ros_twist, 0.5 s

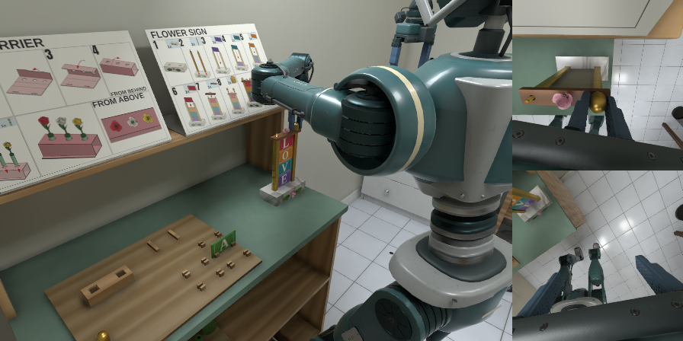R 355 -219 465, 0 0 -100, 0 -100 0, 110. L 564 20 254, 0 0 -100, 12 -99 0, 24. Base. Camera -320 621 639, 79 -40 -47, -45 -89 1

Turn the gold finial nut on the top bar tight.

right_twist: {linear: {x: 0.000, y: 0.000, z: 0.000}, angular: {x: 0.00, y: 0.00, z: 0.00}}
right_gripper: {position: 0.110}
left_twist: {linear: {x: 0.001, y: 0.000, z: 0.000}, angular: {x: 0.00, y: 0.02, z: -1.15}}
left_gripper: {position: 0.000}
cmd_vel: {linear: {x: 0.000, y: 0.000}, angular: {z: 0.000}}
